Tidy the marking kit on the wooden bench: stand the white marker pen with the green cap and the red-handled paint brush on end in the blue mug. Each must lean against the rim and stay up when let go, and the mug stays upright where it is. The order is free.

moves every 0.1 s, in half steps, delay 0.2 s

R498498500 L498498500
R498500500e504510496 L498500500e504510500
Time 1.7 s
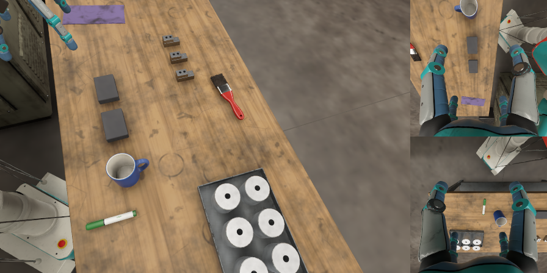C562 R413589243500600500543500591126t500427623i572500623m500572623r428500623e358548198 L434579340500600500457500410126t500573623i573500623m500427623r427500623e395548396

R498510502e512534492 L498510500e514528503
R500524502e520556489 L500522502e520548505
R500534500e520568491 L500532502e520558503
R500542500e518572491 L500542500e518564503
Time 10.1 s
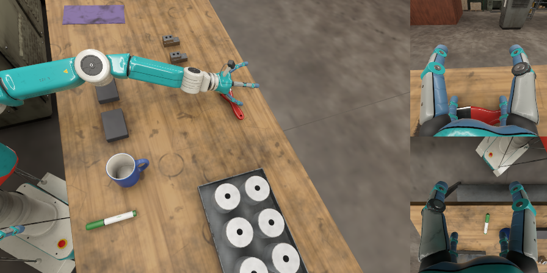C562 R413634244500600500542500591126t500427623i572500623m500572623r428500623e372612193 L556663386591532526542433438126t500573623i573500623m500427623r427500623e435637370

L498502500
L500504500
L500496500
Lm500498499
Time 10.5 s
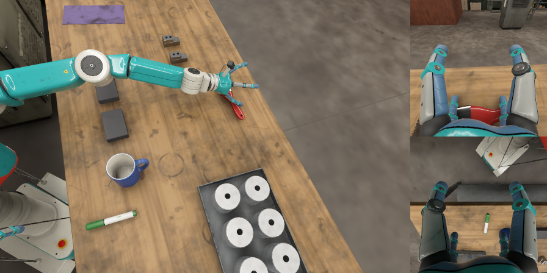C562 R413634244500600500542500591126t500427623i572500623m500572623r428500623e372612193 L556664386591532526542433438126t500573623i573500623m500429624r428500623e435637370

hold
L498496502
hold
hold
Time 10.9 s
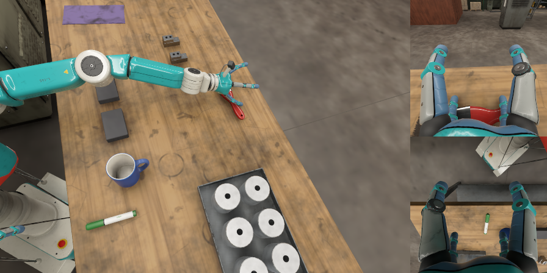C562 R413634244500600500542500591126t500427623i572500623m500572623r428500623e372612193 L556664386591533526542433438126t500573623i573500623m500427623r428500623e435637370

L496496498498500504500
L492496496496500510500
L482498487493498518500
L473500479493498528500
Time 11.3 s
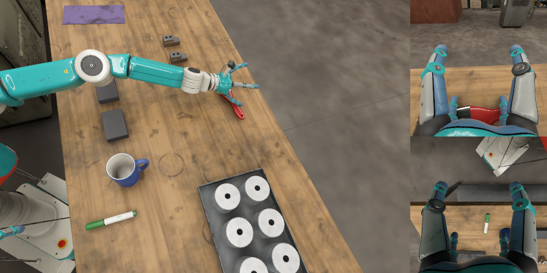C562 R413634244500600500542500591126t500427623i572500623m500572623r428500623e372612193 L556664386590535526543434439126t500573623i573500623m500427623r428500623e435637370

L467500475491500532500
L465502471489500532500
L461502469489500534500
L457504468491500534500
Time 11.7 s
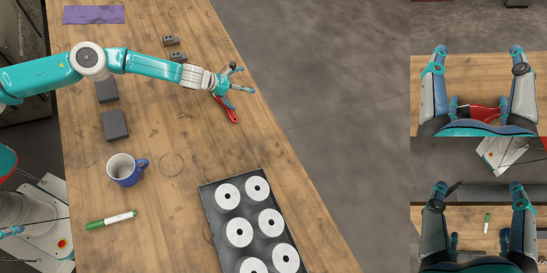C562 R413634244500600500542500591126t500427623i572500623m500572623r428500623e372612193 L549666380579557523558441444126t500573623i573500623m500427623r428500623e434631372

L455504466491500532500
L453504466491500532500
L451504464491500530500
L453506466491500528500
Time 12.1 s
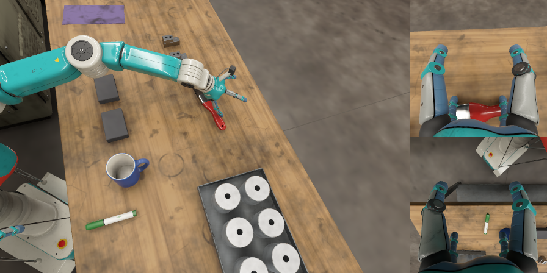C562 R413634244500600500542500591126t500427623i572500623m500572623r428500623e372612193 L539668372562576518572454447126t500573623i573500623m500427623r428500623e433627372

L453506466491500528500
L451506466491500528500
L453506466491500528500
L453506466491500526500
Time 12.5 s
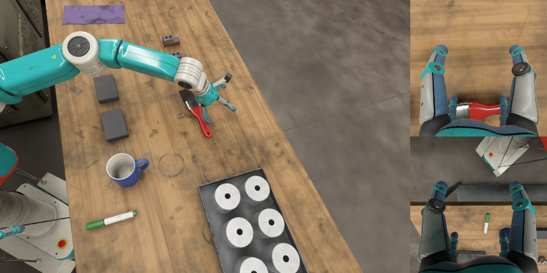C562 R413634244500600500542500591126t500427623i572500623m500572623r428500623e372612193 L528670364545588513580467450126t500573623i573500623m500427623r428500623e433625372

L459504471493500522500
L467502479495500518500
L475502483496500514500
L482502489498500510500
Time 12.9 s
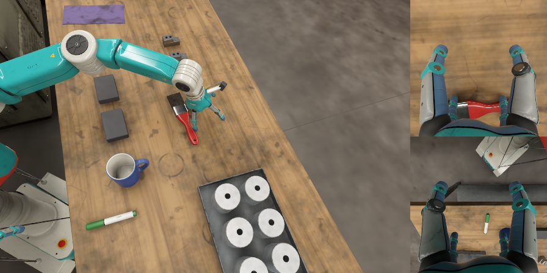C562 R413634244500600500542500591126t500427623i572500623m500572623r428500623e372612193 L519672358529595508584478451126t500573623i573500623m500427623r428500623e433624372

L490500496
hold
hold
hold
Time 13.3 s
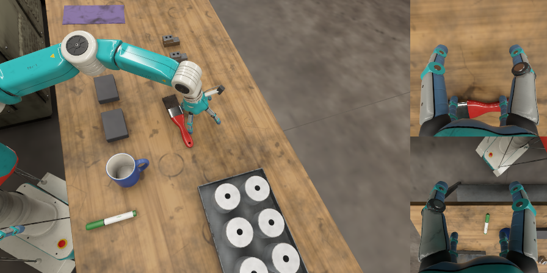C562 R413634244500600500542500591126t500427623i572500623m500572623r428500623e372612193 L516672356525597507585482451126t500573623i573500623m500427623r428500623e433624371

R498492502 L498490500
R498482502e498486502 L498480500e500488500
R496470502e496474502 L498470502e498478498
R496462502e494466502 L498462502e498470496
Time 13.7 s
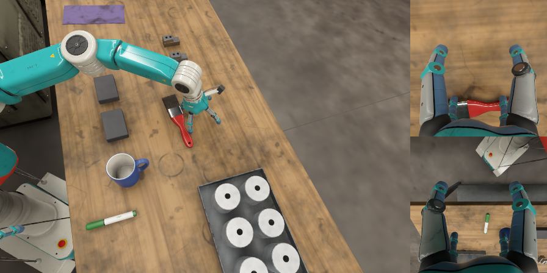C562 R414633244500600500542500591126t500427623i572500623m500572623r428500623e372611193 L517671356525597507585482451126t500573623i573500623m500427623r428500623e433623371

R498456500e496462504 L498456500e498468496
R498448500e494454506 L498448500498500500500e498462494
R498450502e494456506 L498450502e498464494
R498454502e496460506 L498452500e500464494
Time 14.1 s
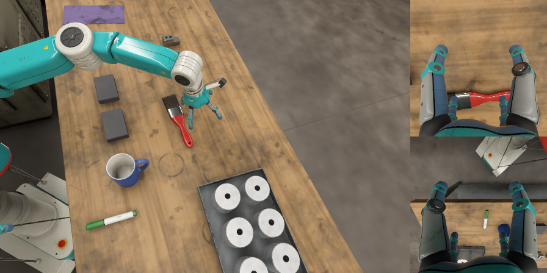C562 R413623244500600500542500591126t500427623i572500623m500572623r428500623e371602194 L516661356525597507585481451126t500573623i573500623m500427623r428500623e432615370

R498456500e496460504 L500456500e500462494
R498458500e496460502 L498458500e500464494
R498456500e496460502 L498456502e498464496
R498456500e496460502 L498454502e500462494
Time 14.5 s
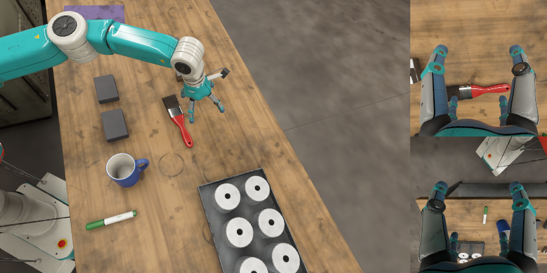C562 R413614244500600500542500591126t500427623i572500623m500572623r428500623e370592195 L516652356525597506585481451126t500573623i573500623m500427623r428500623e432607369

R498458500e496462502 L498458500e500464494
R498460502e498462502 L498460500e500466496
R498458502e498460502 L498458502e500464496
R498458502e498460500 L498458502e500462496
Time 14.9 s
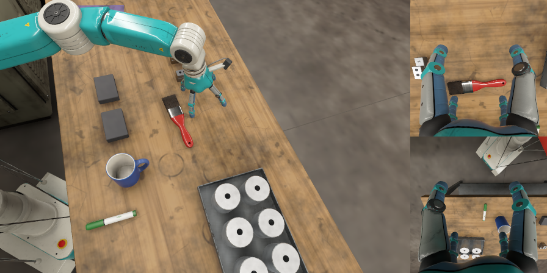C562 R413605244500600500542500591126t500427623i572500623m500572623r428500623e369584196 L516643356525597506585481451126t500573623i573500623m500427623r428500623e432599368

R498458500e498460500 L498458500e500460494
R498456500e498460502 L500458500e500460494
R498458500e498462502 L498458500e500462494
R498460502e498464502 L498460500e500466496
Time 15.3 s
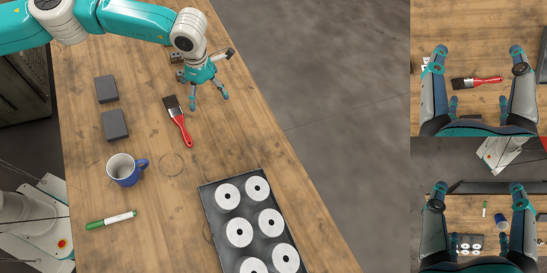C562 R413596244500600500542500591126t500427623i572500623m500572623r428500623e368575197 L516634356525597506585481451126t500573623i573500623m500427623r428500623e432590367

R498462502e498464500 L498460500e500468496
R498462500e500464500 L498460502e500466496
R498464500e500466500 L498464502e500468498
R498462500e500464500 L498462500e500466496
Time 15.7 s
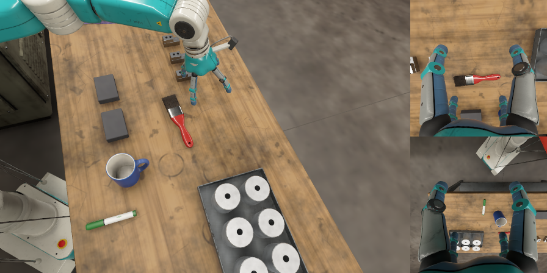C562 R413588244500600500542500591126t500427623i572500623m500572623r428500623e368566197 L516626356525597506585481451126t500573623i573500623m500427623r428500623e432582366

R498460502e500464500 L498460500e500466496
R498462502e500464500 L498460500e500466498
R498466502e500466498 L498466502e500468498
R498474500e500472496 L498476502e500472500
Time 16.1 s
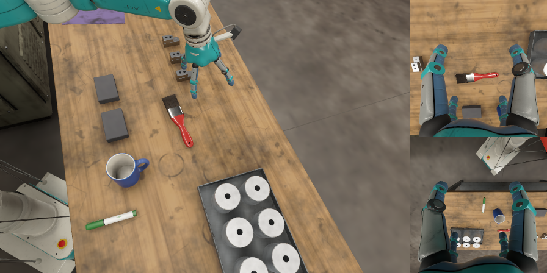C562 R413580244500600500542500591126t500427623i572500623m500572623r428500623e368558197 L516618356525597506585481451126t500573623i573500623m500427623r428500623e432575365

R498484500e500484496 L498486502e500484500
Re502496498 Le500498502
L498496502502500500500
hold
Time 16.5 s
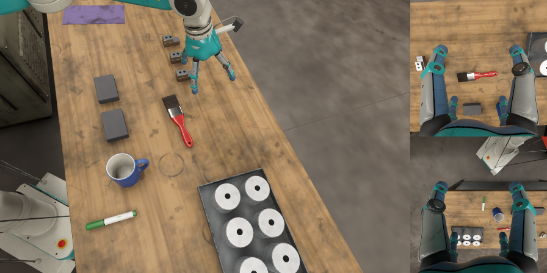C562 R413577243500600500542500591126t500427623i572500623m500572623r428500623e368555197 L517615356525597507585481451126t500573623i573500623m500427623r428500623e432571366

hold
L498494500
Lt500496502i498500501m500502501r502500501
Lt500474508i490500504m500513505r510500504
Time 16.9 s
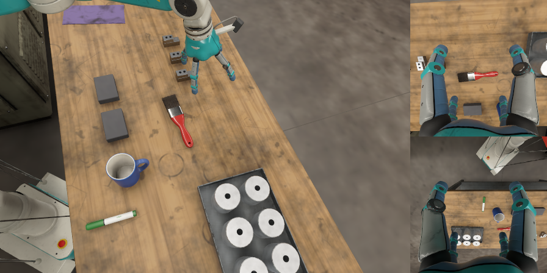C562 R413577244500600500542500591126t500427623i572500623m500572623r428500623e368555197 L517615356525597507585482451126t500573623i573500623m500427623r428500623e432571366

Lt500447507i471500508m500532509r529500508
Lt500427494i453500507m500543507r547500507
Lt500431480i454500503m500539504r545500503
Li469500500r530500500
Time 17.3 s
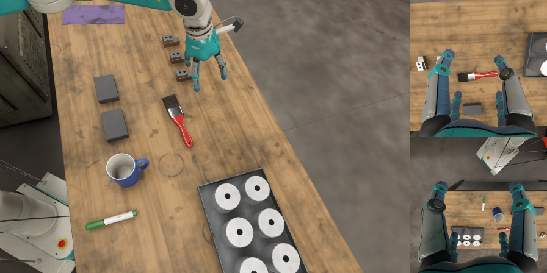C562 R413577244500600500542500591126t500427623i572500623m500572623r428500623e368555197 L517615356525597507585482451055t500521631i548500631m500453631r452500631e432571365

Lt500480488
Li497500499m500509498r503500499
Lt500501500i497500495m500512493r504500495
Lt500509506i496500482m500512481r504500482
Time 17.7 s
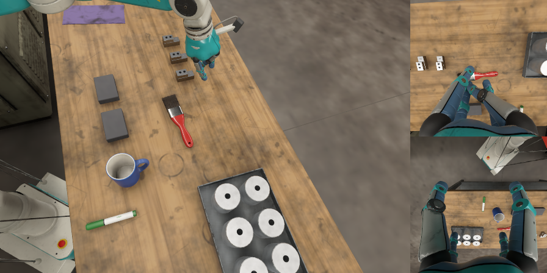C562 R413577244500600500542500591126t500427623i572500623m500572623r428500623e368555197 L517615356525597507585482451000t500481614i519500631m500474632r481500631e432571365

Lt500517509i497500467m500508466r503500467
Lt500517508i504500467m500502466r496500467
Li508500481m500505471r493500481
Lt500505501m500498489
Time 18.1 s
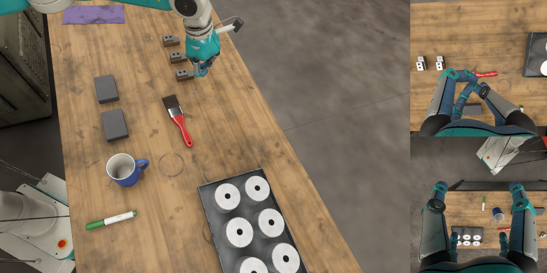C562 R413577244500600500542500591126t500427623i572500623m500572623r428500623e368555197 L517615356525597507585482451000t500492620i513500601m500483605r487500601e432571365

Lt500504501i504500498m500496498r496500498
Lt500502501i502500497m500498498r497500497
Lt500498496m500508502
Lt500507501m500508503
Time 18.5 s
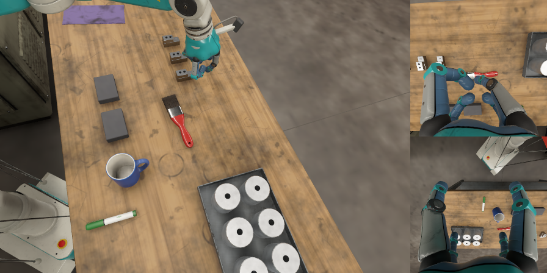C562 R413577244500600500542500591126t500427623i572500623m500572623r428500623e368555197 L517615356525597507585482451006t500500623i519500592m500481593r481500593e432571365

Lt500516504m500506503
Lt500516503m500501505
Lt500516502m500499506
Lt500516501m500499506
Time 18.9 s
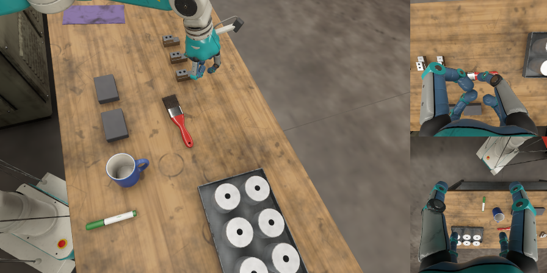C562 R413577244500600500542500591126t500427623i572500623m500572623r428500623e368555197 L517615356525597507585482451011t500512624i519500591m500487597r480500591e432571365

Lt500516500m500498506
Lt500513499m500498506
Lt500507498m500497506
Lt500501497m500497506
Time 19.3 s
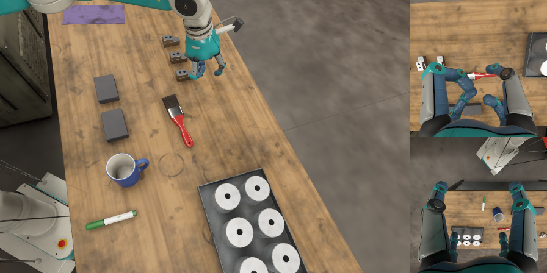C562 R413577244500600500542500591126t500427623i572500623m500572623r428500623e368555197 L517615356525597507585482451032t500530625i519500591m500485605r480500591e432571365

Lt500497497m500496505
Lt500495497m500496505
Lm500496505
L492500494m500496505
L481508477502504500500m500495505
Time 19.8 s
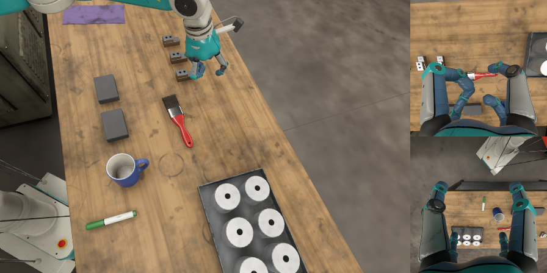C562 R413577244500600500542500591126t500427623i572500623m500572623r428500623e368555197 L517615356525597507585482451035t500529621i519500591m500480613r480500591e432571365

L465516459506510500500m500495504
L448526440508514500500t500501500m500495504
L439532428508516500500t500501501m500495504
L435534424508516500500t500502501m500495504
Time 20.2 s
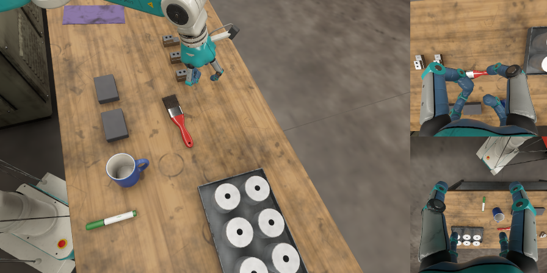C562 R413577244500600500542500591126t500427623i572500623m500572623r428500623e368555197 L511618350525596509583483446040t500527620i519500591m500474619r480500591e430571373

L437532424508516500500m500497502
L437532424508518500500
L437534424510518500500t500501501
L439534424510516500500
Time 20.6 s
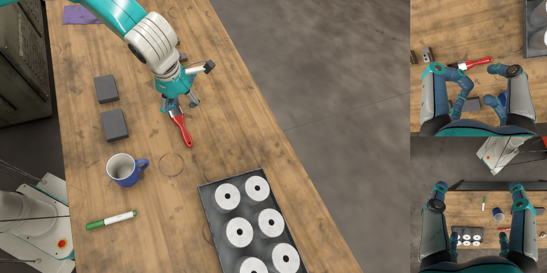C562 R413577244500600500542500591126t500427623i572500623m500572623r428500623e368555197 L498626333527595513575487435047t500529621i519500591m500469623r480500591e429571375

L437534422508516500500
L437534424508516500500
L437534426510516500500
L437534424510518500500e516510447
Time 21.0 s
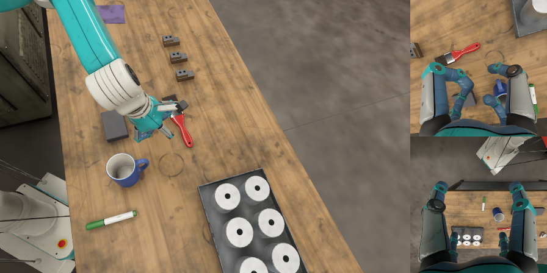C562 R413577243500600500542500591126t500427623i572500623m500572623r428500623e368555197 L484634316529594516566492426048t500530622i519500591m500469623r480500591e431574369

L439532424508518500500t500501500e514508442
L437532424508516500500
L435534424510516500500
L437534426510516500500
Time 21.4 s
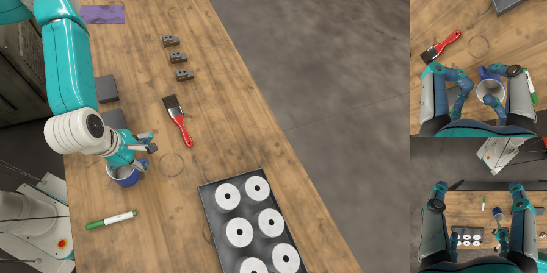C562 R413577243500600500542500591126t500427623i572500623m500572623r428500623e368555197 L471642299532593519556498417048t500531622i519500591m500469623r480500591e435577356

L439534426508516500500
L439538428508516500500
L440544430510518500500t500501501
L442552432510518500500t500502501
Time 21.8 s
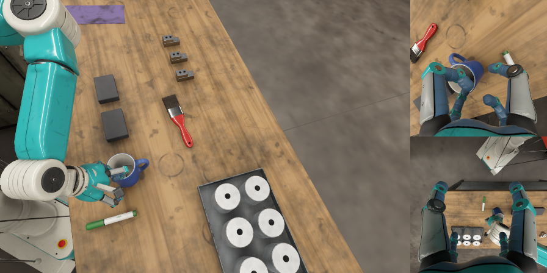C562 R413577243500600500542500591126t500427623i572500623m500572623r428500623e368555197 L457651283534591522545504411049t500531622i519500591m500469623r480500591e436582339

L450554440508516500500
L458552450506514500500
L467542463506510500500
L475532475504508498500
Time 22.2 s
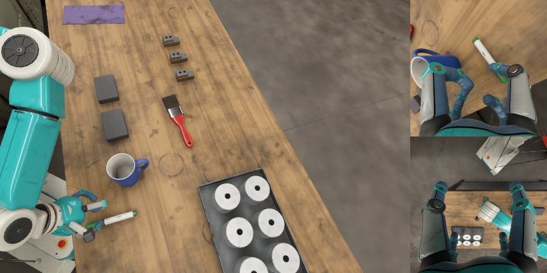C562 R413577243500600500542500591126t500427623i572500623m500572623r428500623e368555197 L445662269537590524534511407051t500533623i519500591m500469623r480500591e432590323

L485520483502506498500
L492508494
hold
hold
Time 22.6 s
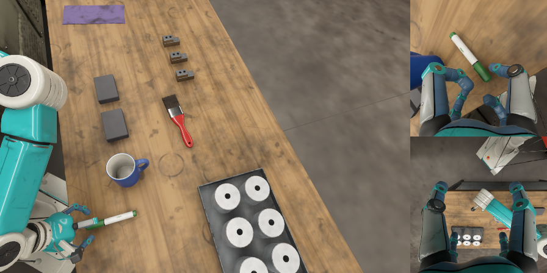C562 R413577244500600500542500591126t500427623i572500623m500572623r428500623e368555197 L441669263539589525529514405051t500533623i519500591m500469623r480500591e430594317

L500498500
hold
hold
L498498502
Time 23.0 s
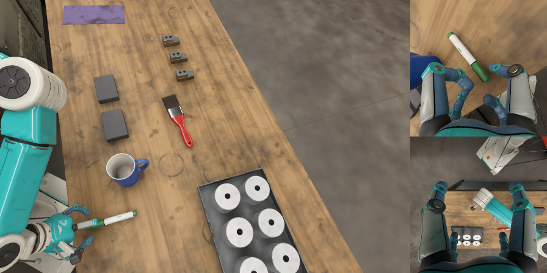C562 R413577244500600500542500591126t500427623i572500623m500572623r428500623e368555197 L441669263539589524529513405051t500533623i519500591m500469623r480500591e430594317

L500500504
L500504504
L500506504500502502500
L500506504
L500506504
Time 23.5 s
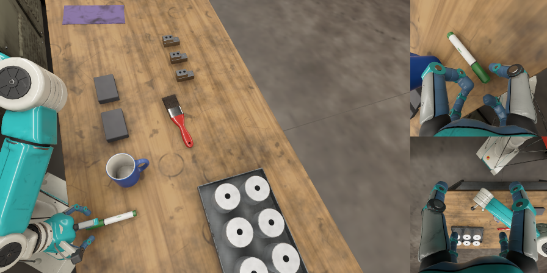C562 R413577244500600500542500591126t500427623i572500623m500572623r428500623e368555197 L441671264539589524528514405051t500533623i519500591m500469623r480500591e430595318

L498508502
L498508500
L498506500
L498506502
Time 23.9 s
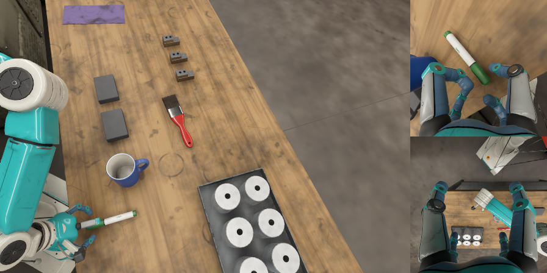C562 R413577244500600500542500591126t500427623i572500623m500572623r428500623e368555197 L442673264538589524528514405051t500533623i519500591m500469623r480500591e430596318

L498506502
L498506500
L498506500
L498506500
